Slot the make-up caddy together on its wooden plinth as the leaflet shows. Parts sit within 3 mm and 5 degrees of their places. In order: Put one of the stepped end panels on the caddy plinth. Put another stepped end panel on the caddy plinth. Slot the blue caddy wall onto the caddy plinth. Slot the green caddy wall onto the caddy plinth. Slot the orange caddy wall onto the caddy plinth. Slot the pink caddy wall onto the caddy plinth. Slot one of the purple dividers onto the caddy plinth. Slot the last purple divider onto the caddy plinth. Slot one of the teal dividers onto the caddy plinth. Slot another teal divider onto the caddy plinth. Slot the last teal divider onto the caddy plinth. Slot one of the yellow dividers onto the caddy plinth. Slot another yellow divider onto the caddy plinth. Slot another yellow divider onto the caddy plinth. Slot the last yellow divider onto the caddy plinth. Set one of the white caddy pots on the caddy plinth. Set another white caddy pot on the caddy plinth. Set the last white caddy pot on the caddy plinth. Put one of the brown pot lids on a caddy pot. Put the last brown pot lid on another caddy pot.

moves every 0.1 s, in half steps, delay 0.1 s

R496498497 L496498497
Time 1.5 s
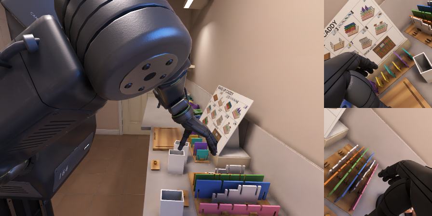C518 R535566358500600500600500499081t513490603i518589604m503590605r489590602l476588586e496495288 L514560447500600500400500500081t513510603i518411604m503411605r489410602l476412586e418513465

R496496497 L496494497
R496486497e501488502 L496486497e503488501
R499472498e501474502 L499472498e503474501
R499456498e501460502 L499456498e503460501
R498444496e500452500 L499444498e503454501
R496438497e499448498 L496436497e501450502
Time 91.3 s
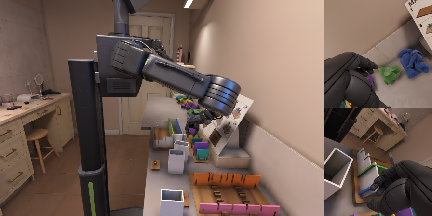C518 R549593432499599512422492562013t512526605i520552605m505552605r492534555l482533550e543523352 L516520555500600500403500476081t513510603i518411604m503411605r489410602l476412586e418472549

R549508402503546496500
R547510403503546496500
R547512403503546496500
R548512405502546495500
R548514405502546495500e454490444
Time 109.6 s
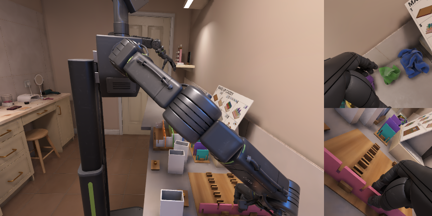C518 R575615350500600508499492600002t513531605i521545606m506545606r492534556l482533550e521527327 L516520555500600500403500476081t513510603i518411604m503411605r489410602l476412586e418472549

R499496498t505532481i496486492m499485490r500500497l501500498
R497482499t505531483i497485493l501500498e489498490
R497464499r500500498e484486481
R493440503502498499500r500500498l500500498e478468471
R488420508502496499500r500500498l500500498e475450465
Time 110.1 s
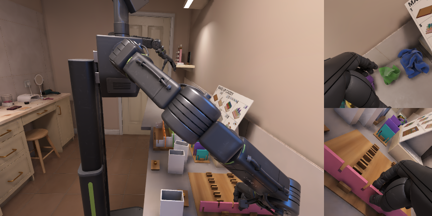C518 R575613350500600508499492600000t512534604i520545605m504545605r492534552l483533547e520526325 L516520554500600500403500476081t513510603i518411604m503411605r489410602l476412586e418472549

R467410524502488499500
R443408544500480500500r500500498l500501498
R422418565500470500500
R407432579500464500500
R399446587501460502500r500501498l500501499
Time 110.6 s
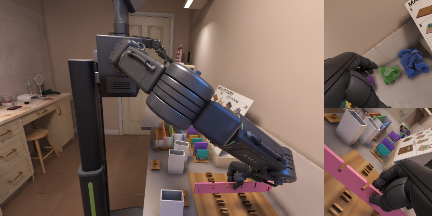C518 R567596356500600508489492599000t512534604i521545605m504545605r492534549l482534544e512514317 L516520554500600500403500476081t513510603i518411604m503411605r489410602l476412586e418472549

R395456593501458502500
R397464597501458502500
R398472598503456501500
R400476602503456501500
R404480607503456501500i496484492m500484490r499501499l500501499
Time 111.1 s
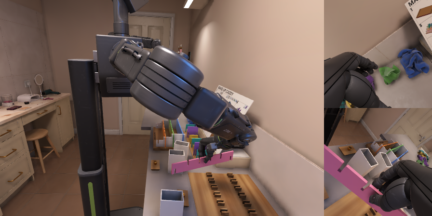C518 R544586377497600507457492590000t512534604i521545605m504545605r492535548l482534543e507510314 L516520555500600500403500476081t513510603i518411604m503411605r489410602l476412586e419472549

R408484611501456502500
R413486616501454502500e559538537
R416490619501454502500t504530483i499483492m499485492r500501500e576544555
R422492622501454502500
R429494626501454502500
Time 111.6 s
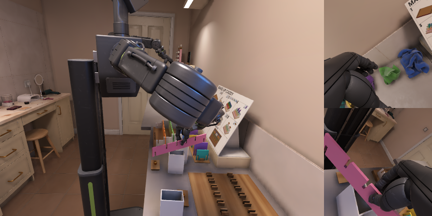C518 R525583402494600506430492571000t514534604i519546605m505544605r491536547l482535542e520518323 L516520555500600500403500476081t513510603i518411604m503411605r489410602l476412586e419472549

R434498628502454499500
R442500631502456499500e597554633
R447502633502456499500e593546651
R452506635500456500500e580540666
R457508635500456500500e560540675
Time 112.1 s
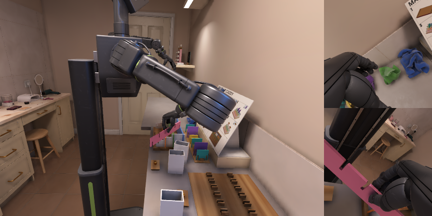C518 R513583427493600504412492547000t513534604i521546605m504545605r491536547l482535542e537528344 L516520555500600500403500476081t513510603i518411604m503411605r489410602l476412586e418473549

R462512637503458501500e542530681
R467516637503458501500e528516683
R470522635503458501500e516496687
R474528634502460499500e494498681
R477536621502464499500t502530482i496484492m499485490e471514661
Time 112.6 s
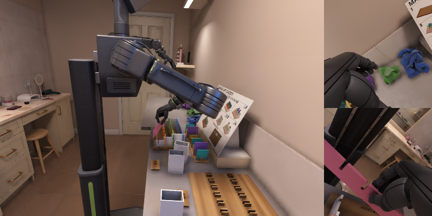C518 R506586456491600501402491517000t513534604i521546605m504545605r491536547l482535542e546533383 L516520555500600500403500476081t513510603i518411604m503411605r489410602l476412586e418472549

R482542603502470499500
R487544572502478499500
R493540541
R497526517504494498500t502530483m498487492
hold
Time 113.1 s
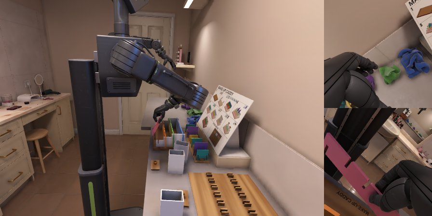C518 R502596477491600499400491495000t513534604i515546605m506544604r491536547l482535542e538538411 L516520555500600500403500476081t513510603i518411604m503411605r489410602l476412586e418472549

hold
hold
hold
Rt501530483i501483492
hold
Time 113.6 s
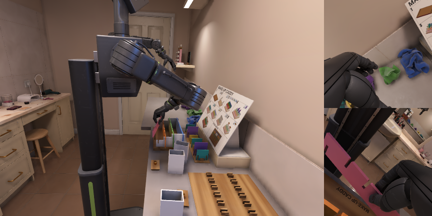C518 R502597478492600500400492494000t513534604i515546605m506544605r491536547l482535542e538538411 L516520555500600500403500476081t513510603i518411604m503411605r489410602l476412586e418472549

R497500495
R499500494
hold
Rt500530483i499484492m498486491
hold
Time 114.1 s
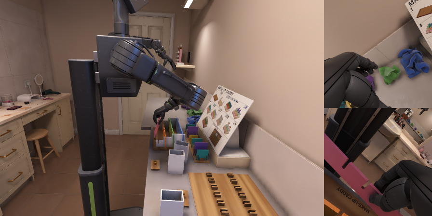C518 R502597477492600500400492495000t513534604i517546605m506544605r491536547l482535542e538538410 L516520555500600500403500476081t513510603i518411604m503411605r489410602l476412586e418472549

hold
R498500496498496501500i498485493m499485491
R498504496498492501500
R496508497499488503500
R496510497499486503500t502529484m498483490
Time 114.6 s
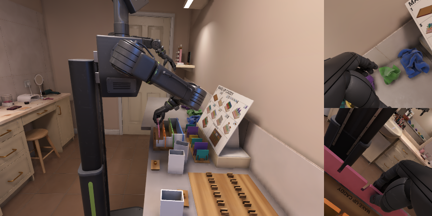C518 R502597477491600499401491493000t512534604i519546605m506546605r491536547l482535542e538538411 L516520555500600500403500476081t513510603i518411604m503411605r489410602l476412586e418472549

R496510497497484504500
R498512496496482502500e489496527
R499510498498484501500e491492524
R501508497498488501500e495488522
hold
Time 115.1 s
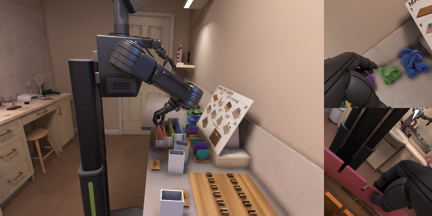C518 R502600477490599496402489481000t511534604i518546605m505546605r491536547l482535542e536538416 L516520555500600500403500476081t513510603i518411604m503411605r489410602l476412586e418472549

hold
hold
hold
R496498497502504499500
R496498497503508501500
R498498496503514501500
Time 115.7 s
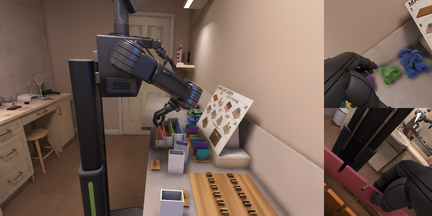C518 R502601477490599496403489480000t511534604i518546605m504546605r491536547l482535542e536537416 L516520555500600500403500476081t513510603i518411604m503411605r489410602l476412586e418472549

R500498496502518504500
R500498496502520504500
R500500496504518503500
R498500496504516503500
R498500496503512501500
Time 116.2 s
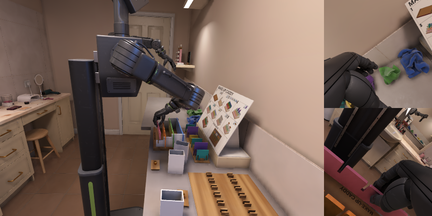C518 R502601477487599499401487492000t511534604i518546605m504546605r491536547l482535542e537539411 L516520555500600500403500476081t513510603i518411604m503411605r489410602l476412586e418472549

hold
R498498496
hold
hold
R498506496500502500500
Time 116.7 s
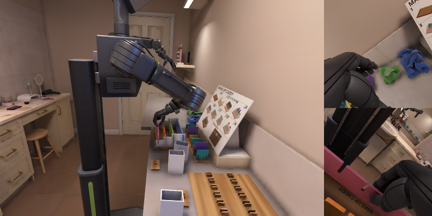C518 R502601477487599500401487496000t511534604i518546605m504546605r491536547l482535542e538539410 L516520555500600500403500476081t513510603i518411604m503411605r489410602l476412586e418472549

R498514496
R498518496i498486494m499482489
R499518498
R499512498500500500500
Ri500484492
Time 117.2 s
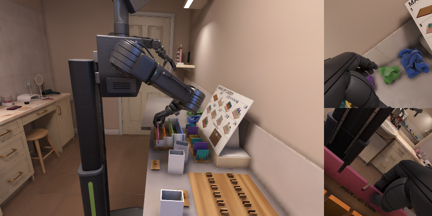C518 R502604477487599500401487497000t511534604i516546605m505546605r491536547l482535542e537541410 L516520555500600500403500476081t513510603i518411604m503411605r489410602l476412586e418472549

hold
hold
Rt503529484i499487494
R498504496
R499508494
R498512492
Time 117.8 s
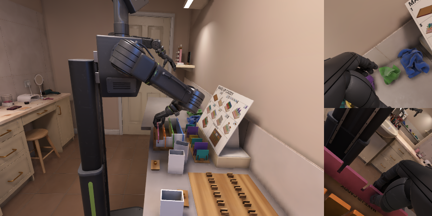C518 R502604477487599500401487497000t511534604i519545605m505546605r491536547l482535542e536541410 L516520555500600500403500476081t513510603i518411604m503411605r489410602l476412586e418472549

R498514492498500501500
R499516494e487516501
R498516496e486518502
R498514496e487518501
R498514496t503529484i498488495m498482488
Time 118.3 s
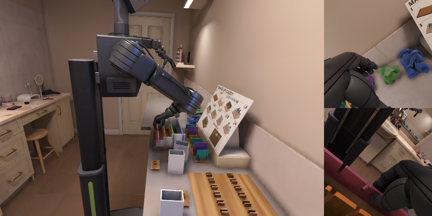C518 R502607476486599499401486497000t511534604i519545605m505546605r491536547l482535542e535543410 L516520555500600500403500476081t513510603i518411604m503411605r489410602l476412586e418472549

R498516496
R499498498
Ri499487494
R499490498
hold
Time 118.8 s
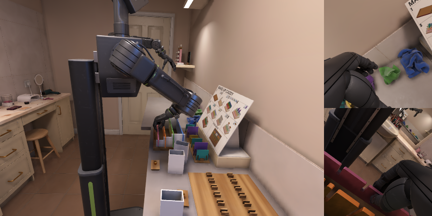C518 R502608476486599499401486497000t512534604i519545605m505546605r491536547l482535542e534545410 L516520555500600500403500476081t513510603i518411604m503411605r489410602l476412586e419473549

Ri497490496
hold
hold
R498500496
R498500496499500498500
R498502496498500496500
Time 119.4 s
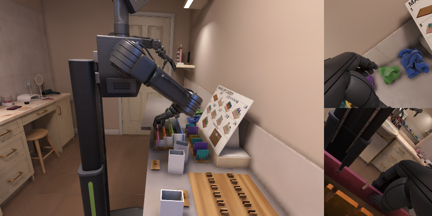C518 R502608476486599499401486497000t512534604i521545605m505546605r491536547l482535542e534545410 L516520555500600500403500476081t513510603i518411604m503411605r489410602l476412586e418473549

R496502497
R497504499496500497500
R499504498495500498500t504529484i497489495
R499508498
R499510498496500500500
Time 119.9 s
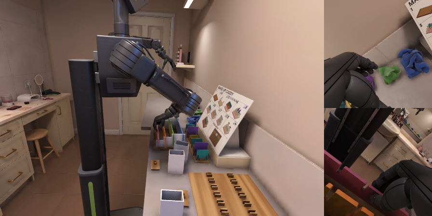C518 R502608476488599497401488497000t512534604i521545605m505546605r491536547l482535542e534544411 L516520555500600500403500476081t513510603i518411604m503411605r489410602l476412586e418472549

R499512498
R498514496497500499500
R498514496
R498514496
hold
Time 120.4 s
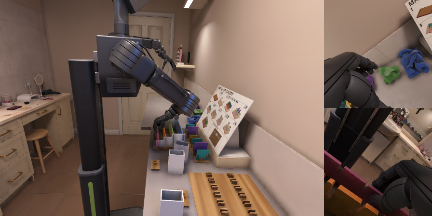C518 R502612476488599495401488498000t512534604i521545605m505546605r491536547l482535542e532546413 L516520555500600500403500476081t513510603i518411604m503411605r489410602l476412586e418473549

hold
hold
Rt503524488i497491496m499485491
R498498496t501510497i499497499m499494497
Rt500499500i500501500m501500500
R496498497t500499500m501501500
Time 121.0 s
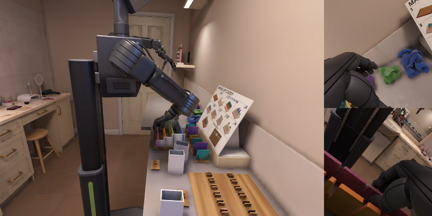C518 R502612476488599495401488497000t512533604i521546605m504546605r491536547l482535542e532546413 L516520555500600500403500476081t513510603i518411604m503411605r489410602l476412586e418473549

Rt500499500i500502500m501502500
R495496498t500499500i500502500m500502500
R496480497t500496500i500505500m500505500r500500501l500500501
R498462496500502500500t501495500m500504500r500498503l500499503
R514436487500512500500i499503500r500497503l501498505e536466472
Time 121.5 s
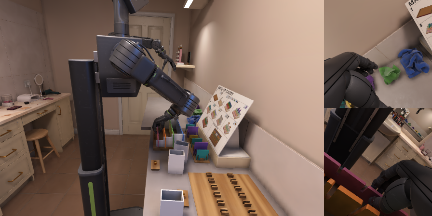C518 R502611476488599495401488498007t512529604i521549605m506549605r491536547l482535543e532546413 L516520555500600500403500476081t513510603i518411604m503411605r489410602l476412586e418473549

R529420478502522499500t501498500r500500504l500499503e557444451
R547424463502534499500r500500503l501498503e562442429
R556438454502542499500r500500502l501499503e552456412
R560454450503546501500r500500502e538470403
R560466448503548501500r500500502e526480400
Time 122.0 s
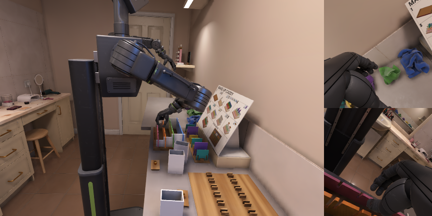C518 R508597471489599497402489515013t513526604i520552605m506552605r492534553l482533548e542536401 L516520555500600500403500476081t513510603i518411604m503411605r489410602l476412586e418472549

R560476448502548499500l500500501e513492401
R560482450500550500500r500500501
R562488449500550500500r500500501
R562490449502548499500
R562494449501548497500
